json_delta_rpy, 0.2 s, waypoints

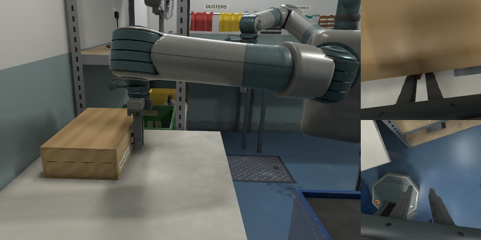R 395 -245 158, 0 0 -100, 0 -100 0, 40. L 611 222 29, 0 0 -100, 43 -90 0, 19. Base. Camera 47 1009 426, 44 -84 -31, -88 -47 1

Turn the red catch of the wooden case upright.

{"right": {"position": {"x": 0.3, "y": -0.1, "z": -0.2}}, "left": {"position": {"x": 0.2, "y": 0.5, "z": 0.0}, "rotation": {"roll": 0.0, "pitch": 0.1, "yaw": 0.0}, "grip": 0.13}, "base": {"forward": 0.1, "left": 0.0, "turn_left": 0.0}}
